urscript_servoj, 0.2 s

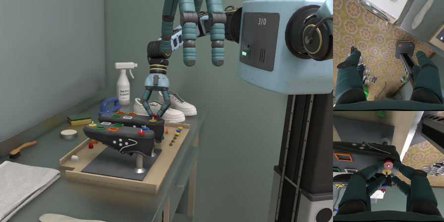R joints 76 89 -97 135 84 -57 -117, 344 -239 1076, 11 33 -94, -95 32 0, 17, tips 18 -16 131, 19 17 131, -19 14 130, -19 -15 130. L joints -11 128 20 93 -52 93 -75, 430 388 1361, 0 0 -100, 0 -100 0, 112, tips 19 66 131, 19 -66 131, -19 -66 131, -19 66 131. Torso joints 889. Base. Camera 574 853 1413, -23 -93 -28, -97 23 3
servoj([1.3215, 1.5563, -1.6871, 2.3565, 1.4669, -0.9966, -2.0476]) # right
rq_move(217) # right
set_thumb([0.018, -0.016, 0.131]) # right
set_index([0.019, 0.017, 0.131]) # right
set_middle([-0.019, 0.014, 0.130]) # right
set_ring([-0.019, -0.015, 0.130]) # right
servoj([-0.1888, 2.2426, 0.3548, 1.6231, -0.9063, 1.6293, -1.3093]) # left
rq_move(0) # left
set_thumb([0.019, 0.066, 0.131]) # left
set_index([0.019, -0.066, 0.131]) # left
set_middle([-0.019, -0.066, 0.131]) # left
set_ring([-0.019, 0.066, 0.131]) # left
set_torso([0.889])
set_base([0.000, 0.000, 0.0000])

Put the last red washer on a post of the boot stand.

servoj([1.3201, 1.5557, -1.6883, 2.3542, 1.4665, -0.9953, -2.0487]) # right
rq_move(252) # right
set_thumb([0.019, -0.014, 0.131]) # right
set_index([0.019, 0.014, 0.131]) # right
servoj([-0.1898, 2.2436, 0.3555, 1.6224, -0.9057, 1.6292, -1.3092]) # left
set_base([0.000, 0.000, -0.0001])
